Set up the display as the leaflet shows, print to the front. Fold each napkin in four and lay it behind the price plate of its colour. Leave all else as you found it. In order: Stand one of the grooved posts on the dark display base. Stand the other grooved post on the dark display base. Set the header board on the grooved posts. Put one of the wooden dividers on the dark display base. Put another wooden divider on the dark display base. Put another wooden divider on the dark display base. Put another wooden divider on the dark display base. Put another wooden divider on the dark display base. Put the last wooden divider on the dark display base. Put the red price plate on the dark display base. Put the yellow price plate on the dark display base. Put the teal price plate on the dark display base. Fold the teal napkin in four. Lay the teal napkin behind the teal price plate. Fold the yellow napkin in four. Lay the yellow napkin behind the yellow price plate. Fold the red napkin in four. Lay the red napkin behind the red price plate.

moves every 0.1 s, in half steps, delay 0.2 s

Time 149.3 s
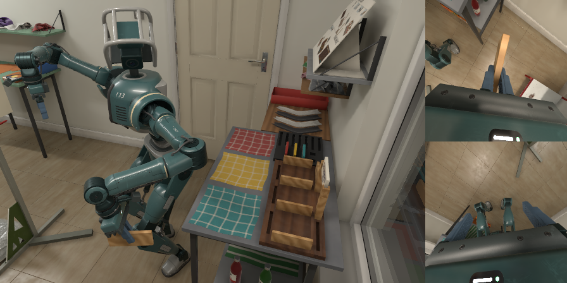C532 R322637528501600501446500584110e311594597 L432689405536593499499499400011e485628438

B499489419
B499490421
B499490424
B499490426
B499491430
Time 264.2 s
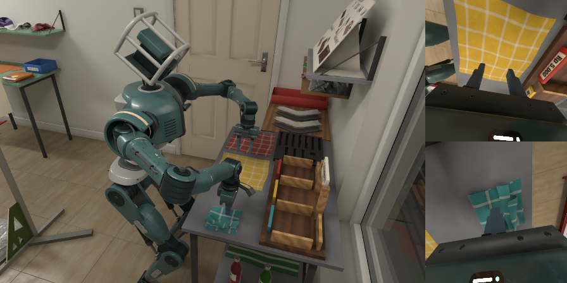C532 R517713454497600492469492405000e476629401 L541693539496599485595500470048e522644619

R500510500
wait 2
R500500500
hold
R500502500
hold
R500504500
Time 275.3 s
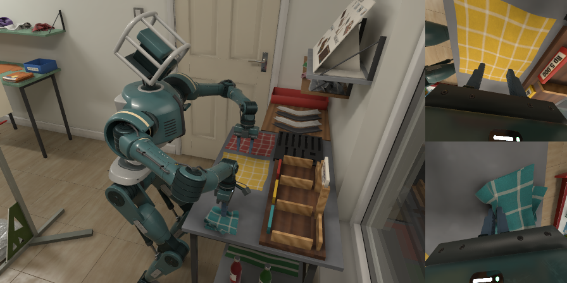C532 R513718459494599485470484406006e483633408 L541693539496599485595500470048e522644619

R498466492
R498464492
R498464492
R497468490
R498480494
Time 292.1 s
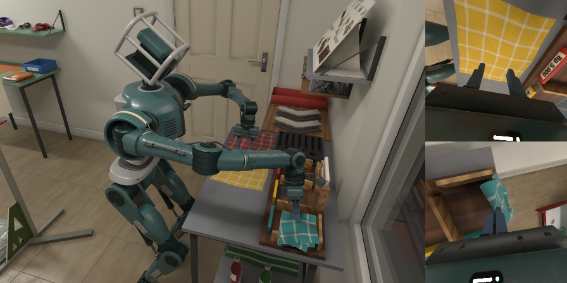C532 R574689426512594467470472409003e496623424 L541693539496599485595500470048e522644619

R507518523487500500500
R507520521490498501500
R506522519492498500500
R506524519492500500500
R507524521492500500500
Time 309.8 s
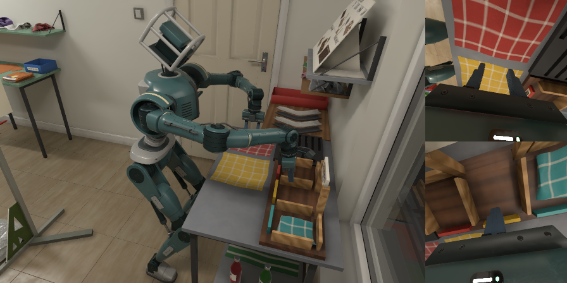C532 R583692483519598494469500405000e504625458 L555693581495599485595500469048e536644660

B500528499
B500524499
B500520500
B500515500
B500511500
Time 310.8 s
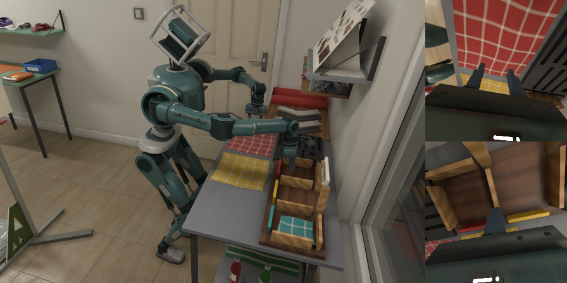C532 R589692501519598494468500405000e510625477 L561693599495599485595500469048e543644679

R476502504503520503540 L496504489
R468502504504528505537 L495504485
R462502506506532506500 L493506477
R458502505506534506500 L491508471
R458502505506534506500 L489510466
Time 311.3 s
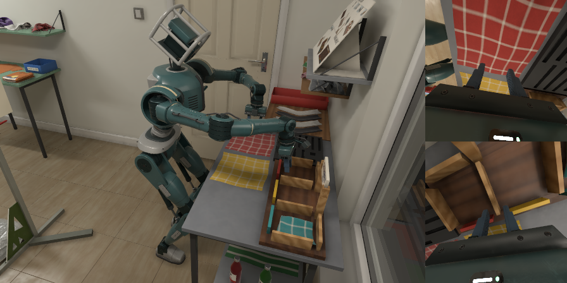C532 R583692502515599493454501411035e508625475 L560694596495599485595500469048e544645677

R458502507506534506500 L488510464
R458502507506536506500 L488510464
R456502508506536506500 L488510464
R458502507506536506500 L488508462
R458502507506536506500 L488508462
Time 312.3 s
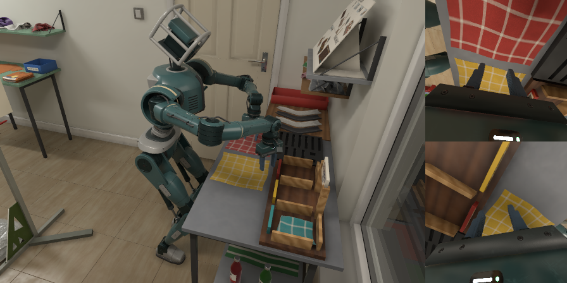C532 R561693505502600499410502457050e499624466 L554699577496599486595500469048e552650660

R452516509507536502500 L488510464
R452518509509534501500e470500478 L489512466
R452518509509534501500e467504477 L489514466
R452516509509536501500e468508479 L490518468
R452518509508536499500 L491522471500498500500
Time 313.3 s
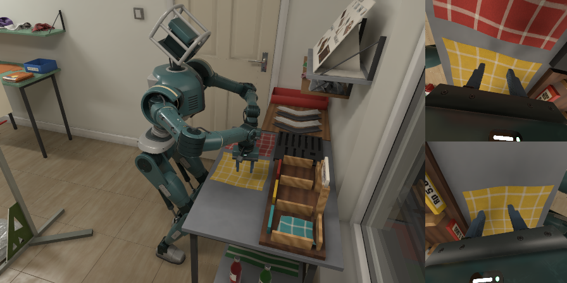C532 R537702510503599512402501520050e483628454 L548709561495599486595500470048e554657644

R480554504503510501500 L498520494
R486546502 L500512494
R494530502 L499508496
R498516501
hold
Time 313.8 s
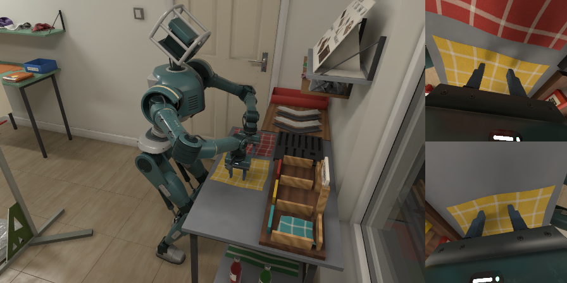C532 R530713511504599514405500531050e479633453 L548714559496599486595500469048e553660642

R500500500
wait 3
R500504500 L500504500
R499508503 L500510500
R499512503 L498514501
R500510500 L498512501
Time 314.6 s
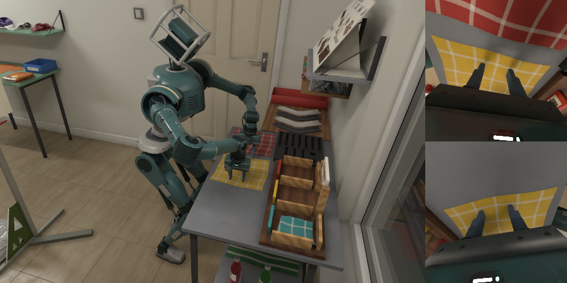C532 R530715512504599514405500530050e479635453 L548715559496599486595500469048e553660641

R500506500
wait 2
R500500500
hold
R500504500 L502504499
R500506500 L502508499
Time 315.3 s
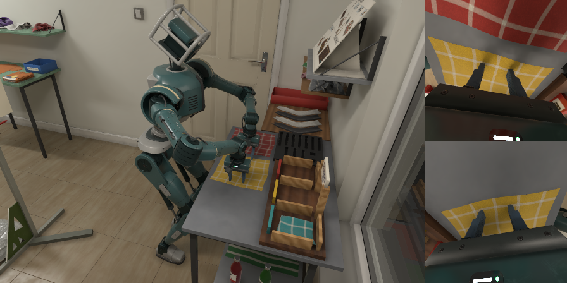C532 R530717512504599514405500530050e480635453 L547717559495599486595500469048e553661642

R501508502 L499510498
R501508502 L497508499
R501508502 L499508498
R501506502 L500508500
R501508502
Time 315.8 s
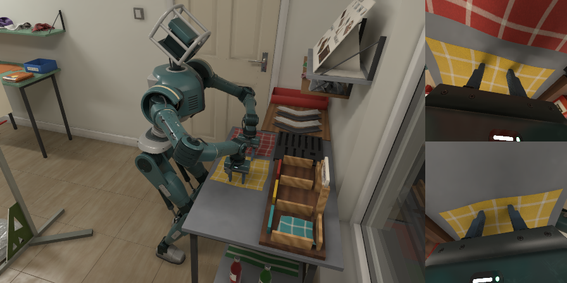C532 R530718512504599514405500530050e480636454 L548718559496599486595500469048e553662641

hold
L499508498
hold
R501506502
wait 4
R501506502502502499500
hold
L500506500
hold
hold
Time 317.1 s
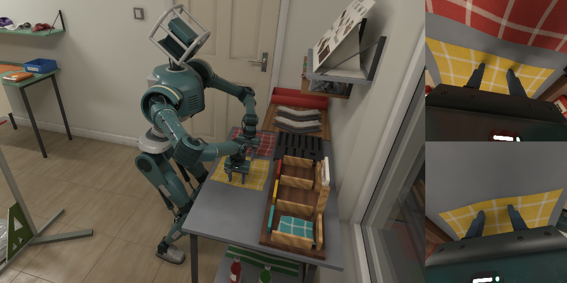C532 R530719512504599514405499531050e480637454 L548718559496599486595499470048e553662641

hold
R501508502500500500500 L500508500
R501508502501500502500
R501506502 L500508500500500500500
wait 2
R500506500503500501500
hold
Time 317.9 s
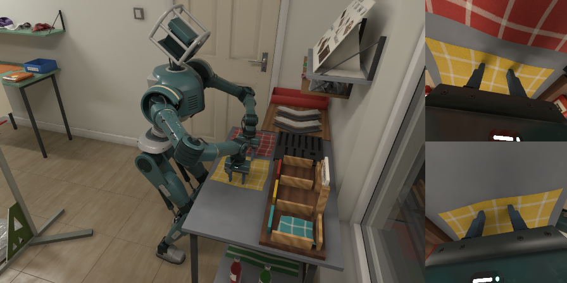C532 R530719512503599514405499531050e481637454 L548718559497599486595499470048e552662641

hold
R501508502500500500490 L500508500500500500493
R501508502500500500490
R501508502503500501490 L499510498501500502490
R500508500503500501494 L500510500500500500493
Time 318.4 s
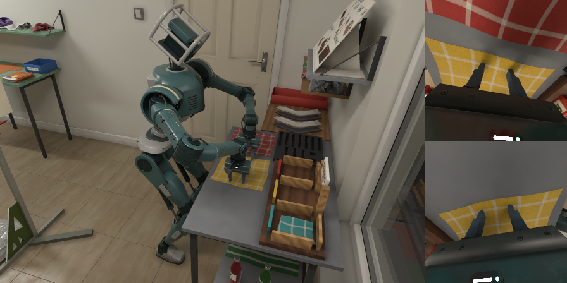C532 R530719512503599514405499531049e481637454 L548718559497599486595499470047e553662641

L500510500
hold
R496508499501500502493 L500508500501500502494
hold
R497510499501500502494 L500510500500500500493
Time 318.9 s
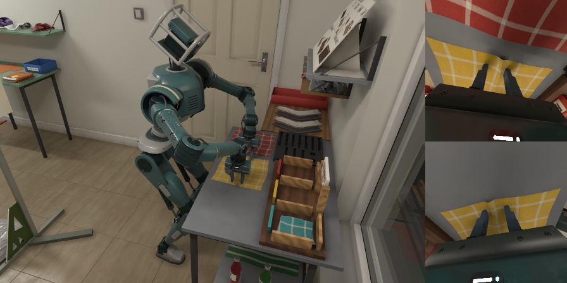C532 R531719512504599515405499531035e481637454 L548718559497599486595499470035e553662641

hold
R496510499501500502492 L498510501501500502493
hold
R497510499501500502496 L498510501500500500495
hold
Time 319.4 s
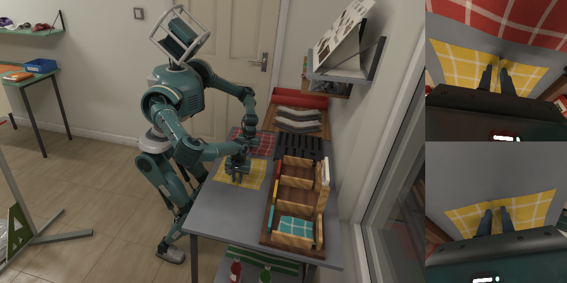C532 R531719512504599515405499530017e481637454 L548718558497599486595499470017e553662641

R497510499499502503493 L499510503501500502493
R497510499498502501493 L498510501501500502493
R494508500501500502500 L499510503
R494510500
hold
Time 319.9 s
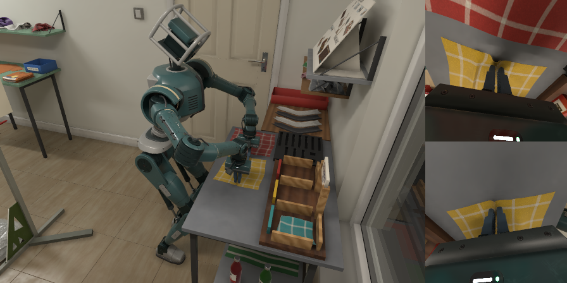C532 R531719512504599514405500531006e481637454 L548718558497599485595499470007e553662641

hold
hold
hold
hold
hold
L499512503
hold
L499510503
hold
hold
hold
hold
hold
L499512503
hold
L499510503
hold
hold
hold
hold
hold
L499512503
hold
L499510503
hold
hold
hold
hold
hold
L499512503
hold
L499510503
hold
hold
hold
hold
hold
L499512503
hold
L499510503
hold
hold
hold
hold
hold
L499512503
hold
L499510503
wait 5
R494506500 L499506503
R494500500 L499500503
R496492499 L499492503
R500484500500500500495 L502484499500500500495
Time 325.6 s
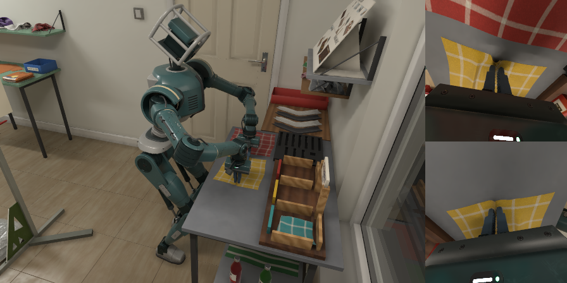C532 R531719512504599515405499531005e481637454 L548718558496599485595499470003e552662641

R504476501500500500500 L504476499
R506472498 L506472498
R509470495 L510470497
R510470497 L510470497
R508482498 L508480498
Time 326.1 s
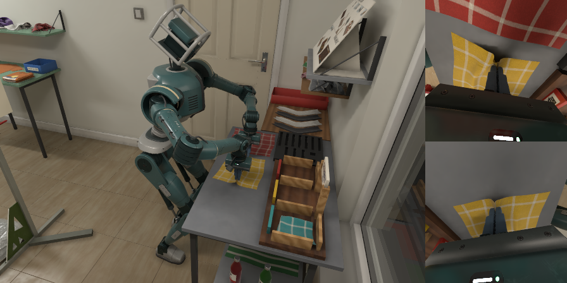C532 R531713512503599515405499531002e480635453 L548713558496599486595499470002e553660641

hold
R500500500
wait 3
L498502501
hold
L501502502
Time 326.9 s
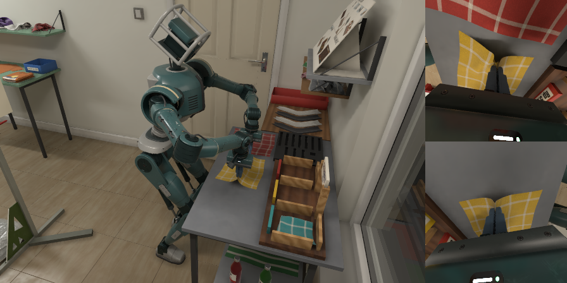C532 R532710512503599515405498531002e480633453 L550710558496599486595499470002e554658641

hold
hold
hold
R502496499 L502496499
R506490498 L504490499
R511478496 L508478498
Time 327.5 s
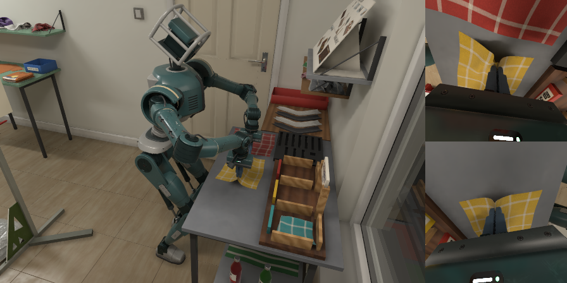C532 R532710512503599515405498531002e480633453 L550710558496599486595499470002e554658641

R515470495 L511470496501502502500
R517464494497500499500 L513462496
R517462494 L513462496
R519462494 L515460493
R519462494 L515462493
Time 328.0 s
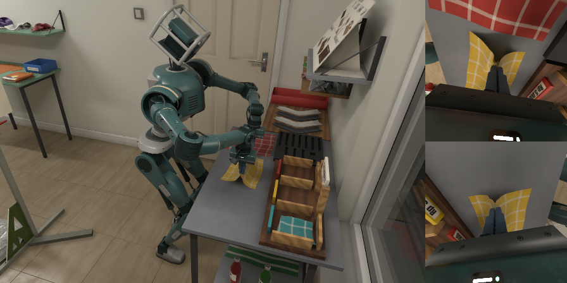C532 R536703511504599514405499531002e480631453 L552703557495599486595500469002e555655640

R519464494499500498500 L517462494
R523462493 L519464494
R525464492 L523464493
R525466492e513480508 L525466492
R527468491 L523470493
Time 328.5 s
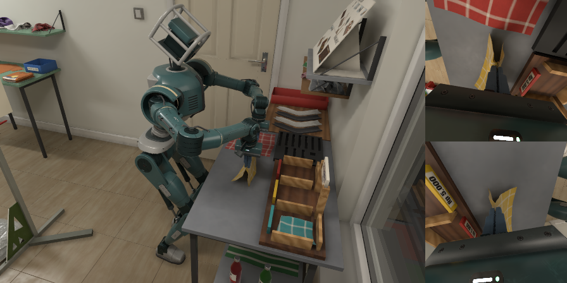C532 R541693509505599514405500531002e482627454 L557693556495599486595500469002e557650638

R523472493 L521472493
R517480494 L517478494
R511486496 L510486497
L504496499
hold
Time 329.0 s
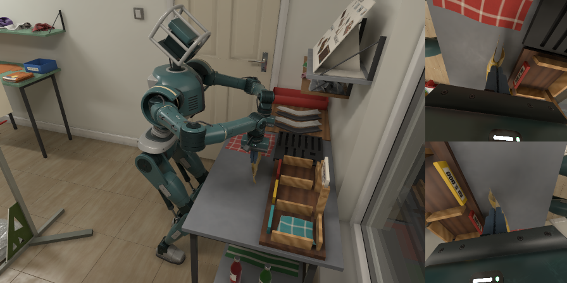C532 R547686507504599514405500531002e484623455 L562686554495599486595500469002e559645635

hold
L500500500
hold
hold
hold
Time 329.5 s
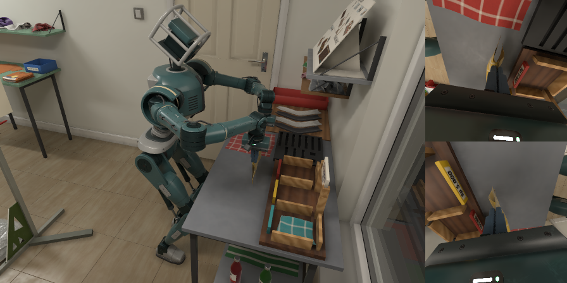C532 R547685507505599514405500531002e485623456 L563685554495599486595500469002e559645635

hold
hold
hold
hold
hold
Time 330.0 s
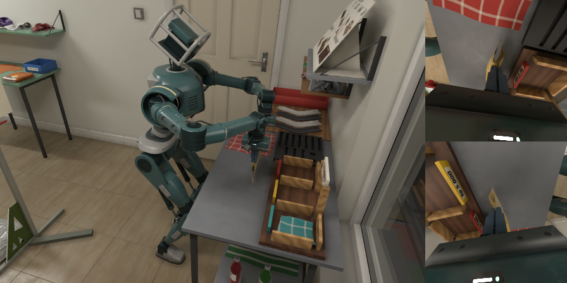C532 R547686507505599514405500531002e485623456 L563685554496599486595500469002e559645635

hold
hold
hold
hold
hold
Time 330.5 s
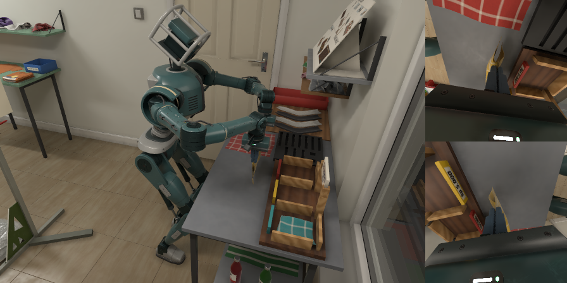C532 R547686507505599514405500531002e485623456 L563685554496599486595500469002e559645635

R504502499 L504504499
R510506497 L508506498
R515514495 L513512496499500503500
R519518494 L519518494
R517522494 L517524494
R511526496502500499500 L509526495499500498500
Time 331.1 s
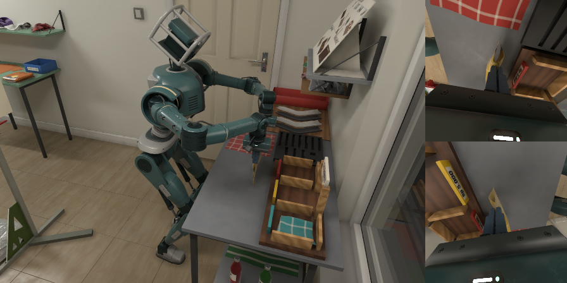C532 R549687506504599514405500531002e486624456 L564687553495599486595500469002e559645634

R498526501 L496526499
R489524504499500498500 L487524504499500496500
R479520507498500494500 L479518507499500496500
R473514509498500494500 L473514509498500494500
R470510510498500494500 L470512512498500494500
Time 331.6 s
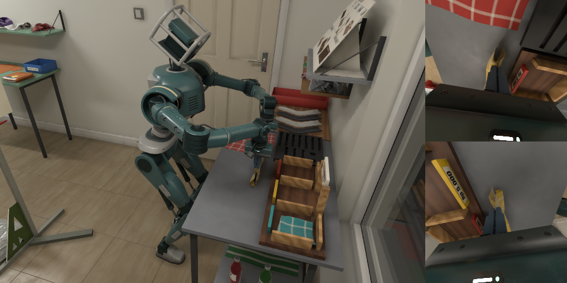C532 R550693506505599514405500531002e486627457 L565693553496599485595499469002e558648635

R470510510498500492500 L470510512498500492500
R470512510497500490500 L470512510498500492500
R470512510497500490500 L470512510497500490500
R471514509497500490500 L471514509497500490500
R471516509497500490500 L474516510497500490500
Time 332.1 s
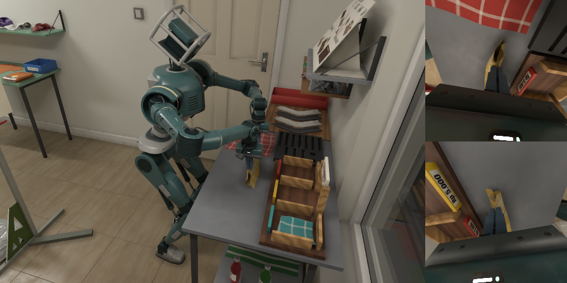C532 R543697508512599512405508531002e481628454 L558696555502599483595493469002e557651639

R471516507497500490500 L473518509497500490500
R471516509497500490500e481504493 L471518509498500488500
R473516509496500489500e484502495 L473518509498500488500
R473518509496500489500 L474518510497500490500
R475520508498500488500 L475520508497500490500
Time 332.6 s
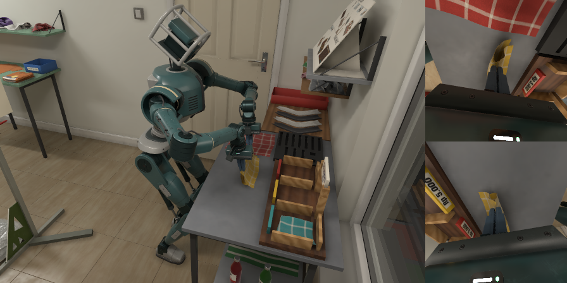C532 R535700511521597509406517530002e475630451 L550700558511597480594483469002e556653642

R475520508497500490500 L475520508496500489500
R475520508497500490500 L475520508496500489500
R473522509496500489500 L474522510496500489500
R475522506496500489500 L475520508496500489500
R477520505496500489500 L475522508496500489500
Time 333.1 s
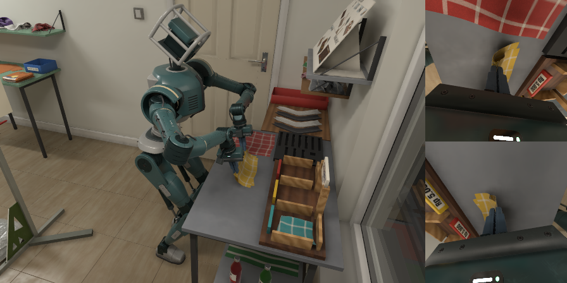C532 R528705513530595506408527530002e472633450 L543705560521595477591473470002e554657644

R477522507496500489500 L477522507496500489500
R475522508496500489500 L477522507496500489500
R477522507496502489500 L479522507498500488500
R479520507497502490500 L482520508499500490500
R485514507498500492500 L485516507498500492500
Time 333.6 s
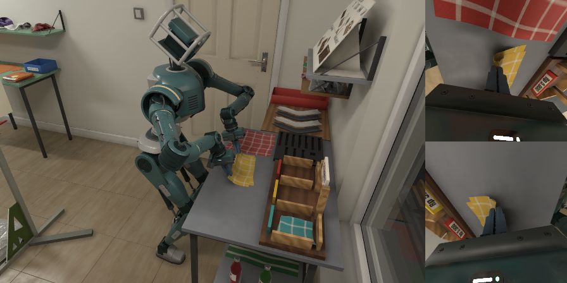C532 R522711515540592503412538528002e468638449 L537711562530592473588462471002e552662645

R490508503 L490510503
R496506501499500498500 L494506502499500498500
hold
hold
hold
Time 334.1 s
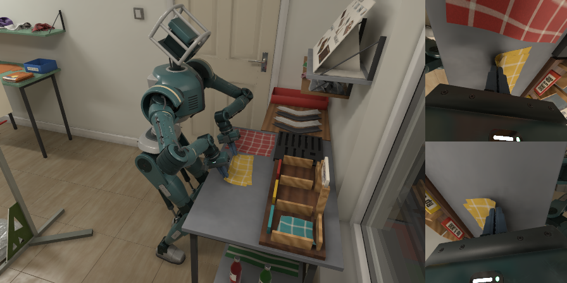C532 R518714516545589501414543528002e467642450 L533714563536589472586457472002e550665644

R500500500500500500524 L502500499500500500524
hold
hold
hold
hold
hold
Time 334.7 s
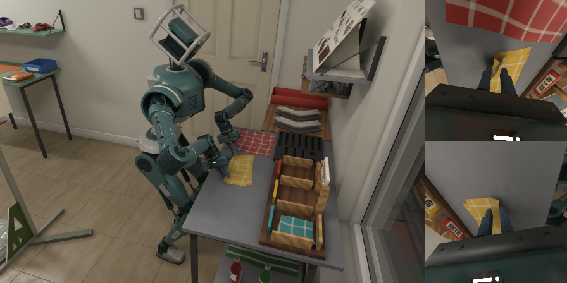C532 R518715516545589501414543528021e467642450 L533714563536589472586457472024e550665644

R498498501501500502500 L498498501501500502500
R496496499501500504500 L494494502502500506500
R494490500503498510500 L491486505504498513500
R490486503503498516500 L490478509509498522500
R490482503503498522500e514472498 L494470514511500528500
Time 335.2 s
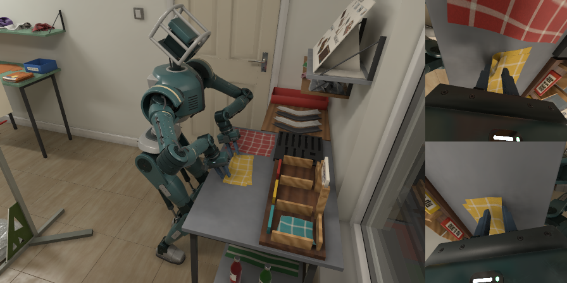C532 R518714516544590502414542528026e466642450 L533714563534590473587459472026e550665644

R492480502504494526500e520464502 L507464521510500530500
R500478500502490527500e523468505 L517458526510500530500
R506476498498488526500e527474506 L526454529509500529500
R511476496498486526500e533474510 L532456534507500527500
R515478495498484526500 L534464540505500522500
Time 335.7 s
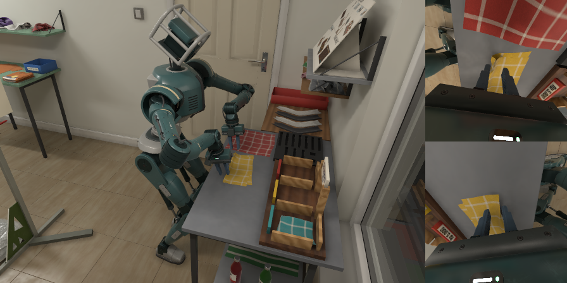C532 R516709517526596506406524525026e470635449 L534706568512597481594482470026e553659648

R517480494497482522500 L536474547505500515524
R519486494495480518500 L536482552
R521492493496478514500 L537488557
R527498491496476508500 L538492559500500500500
R529504491497474503474 L538494559
